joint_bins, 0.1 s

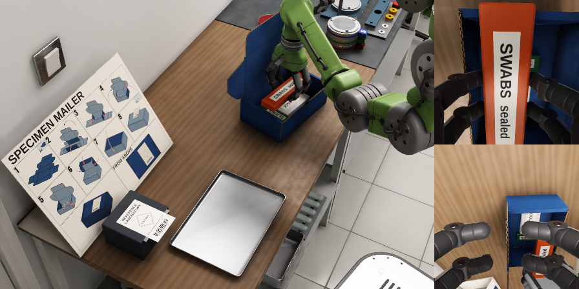R joints 4 29 54 28 137 146 -58, 627 -174 232, -2 25 -97, -100 -1 2, 28, tips 18 -22 131, 18 22 131, -18 22 131, -18 -22 131. L joints -21 9 41 61 122 144 -36, 530 29 117, 0 1 -100, 100 1 0, 40, tips 18 27 147, 18 -29 147, -18 -29 146, -18 27 146. Torso joints 803. Base. Camera -123 1032 1129, 46 -51 -72, -74 -67 0

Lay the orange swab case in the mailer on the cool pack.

128 128 128 128 128 128 128 56 128 128 128 128 128 128 128 128 128 128 128 128 127 136 115 127 138 114 140 50 128 128 128 128 128 128 128 128 128 128 128 128 128 128 128 128
